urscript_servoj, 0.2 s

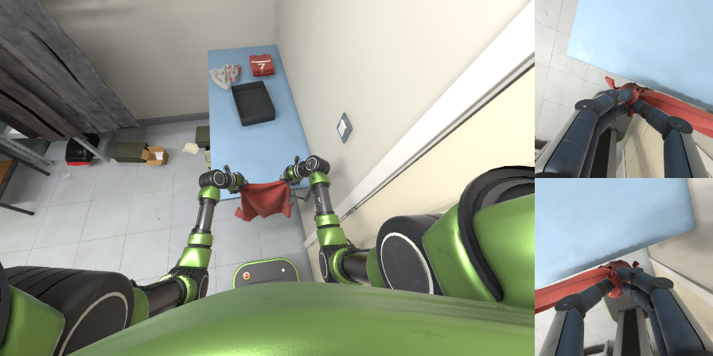R joints 5 -1 94 -139 78 -87, 510 -184 966, 17 0 -99, -26 -97 -4, 0, tips 0 -15 143, 12 -2 144, -12 -2 145. L joints -12 -1 94 36 -67 109, 507 77 966, 17 0 -99, 29 -96 5, 0, tips 0 15 143, 12 3 143, -12 2 145. Torso joints 836. Base. Head -8 62. Camera 97 -9 1823, 46 -7 -88, -14 -99 0
servoj([0.0836, -0.0223, 1.6468, -2.4244, 1.3646, -1.5115]) # right
rq_move(255) # right
set_thumb([0.000, -0.015, 0.143]) # right
set_index([0.012, -0.002, 0.144]) # right
set_middle([-0.012, -0.002, 0.145]) # right
servoj([-0.2046, -0.0159, 1.6392, 0.6245, -1.1655, 1.8963]) # left
rq_move(255) # left
set_thumb([0.000, 0.015, 0.143]) # left
set_index([0.012, 0.003, 0.143]) # left
set_middle([-0.012, 0.002, 0.145]) # left
set_torso([0.836])
set_base([0.000, 0.000, 0.0000])
set_head([-0.1415, 1.0826])

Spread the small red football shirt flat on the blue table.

servoj([0.0782, 0.0637, 1.4512, -2.4008, 1.2890, -1.6341]) # right
set_thumb([0.000, 0.009, 0.131]) # right
set_index([0.012, -0.018, 0.134]) # right
set_middle([-0.012, -0.021, 0.134]) # right
servoj([-0.1892, 0.0672, 1.4464, 0.6692, -1.0936, 1.7551]) # left
set_thumb([0.000, -0.010, 0.130]) # left
set_index([0.012, 0.019, 0.133]) # left
set_middle([-0.012, 0.021, 0.132]) # left
